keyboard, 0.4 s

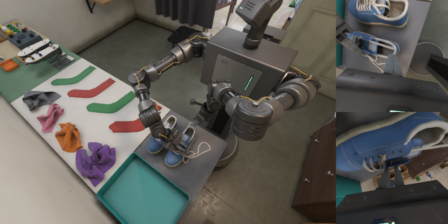R 52 824 323, 63 76 -17, 55 -29 78, 12. L 122 780 448, -36 93 -5, 56 26 79, 0. Base. Camera 920, -4 83 56, 100 4 0

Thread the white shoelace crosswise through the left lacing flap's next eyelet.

R> a3 r5 w1 q1
